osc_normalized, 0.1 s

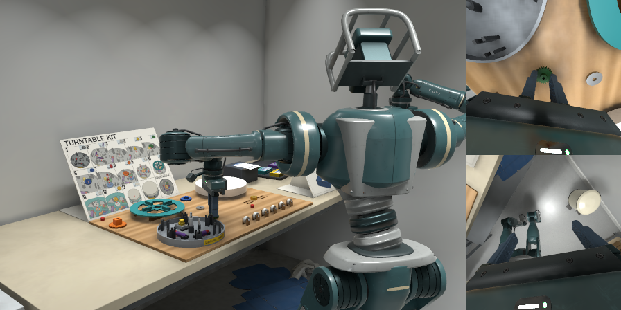R 307 -293 263, -1 0 -100, 0 -100 0, 110. L 343 381 29, 0 -1 -100, 99 10 0, 25. Base. Camera -1096 687 531, 95 -25 -20, -25 -97 1

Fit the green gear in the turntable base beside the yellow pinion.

[0.000, 0.000, 0.000, 0.000, 0.000, 0.000, -1.00, 0.000, 0.000, 0.000, 0.000, 0.000, 0.000, 1.00, 0.000, 0.000, 0.000]
